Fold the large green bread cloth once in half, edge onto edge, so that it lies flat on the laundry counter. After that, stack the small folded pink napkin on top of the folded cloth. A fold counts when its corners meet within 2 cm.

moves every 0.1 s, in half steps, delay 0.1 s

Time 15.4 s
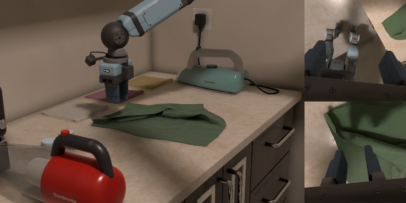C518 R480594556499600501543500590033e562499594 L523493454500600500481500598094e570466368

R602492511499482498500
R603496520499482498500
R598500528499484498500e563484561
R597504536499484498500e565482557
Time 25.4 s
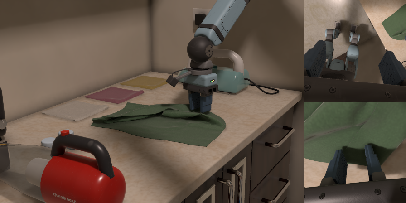C518 R536609574500600501435499576034e593496621 L523493454500600500481500598094e570466368

R508506490
R502510496
R500510500
R500510500
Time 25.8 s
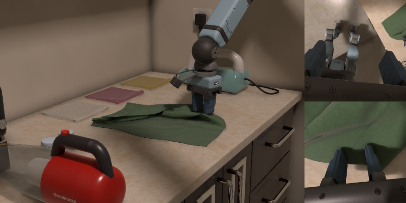C518 R537610572499600501435499576034e593496620 L523493454500600500481500598094e570466368

R498506504
R494502506500500500491
R494500506
R494500506500500500490
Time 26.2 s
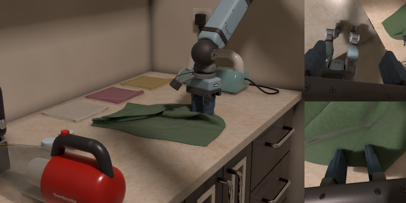C518 R536611573499600501435499576025e592497620 L523493454500600500481500598094e570466368

R494500506500500500490
R494500506500500500490
R494500506500500500494
R494502506
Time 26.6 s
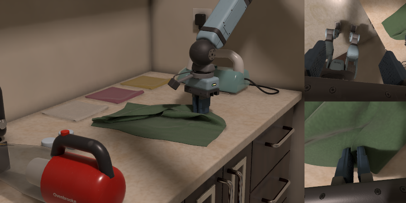C518 R535611574499600501435499576008e592497620 L523493454500600500481500598094e570466368

hold
R499500503
R499500503500500500495
hold
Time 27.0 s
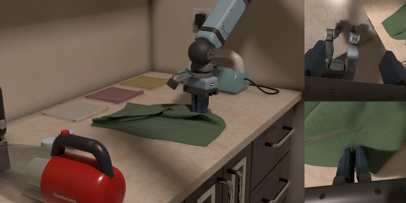C518 R535611575499600501435499576002e592497620 L523493454500600500481500598094e570466368

hold
hold
hold
R499480496500504500500
R499458491500508500500
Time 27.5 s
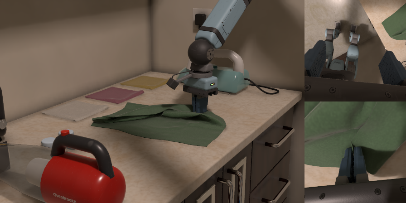C518 R534610575499600501436499577002e593496621 L522493454500600500481500598094e570466368

R499438481500512500500
R499426467500514500500
R496424452500516500500e501480502
R493434440499516498500
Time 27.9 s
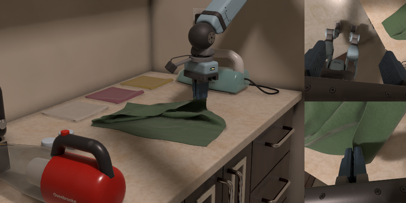C518 R534594568499600501444499583002e596492623 L523493454500600500481500598094e570466368

R492446428499516498500
R494458420500514500500
R492472414500514500500
R492484409499516498500
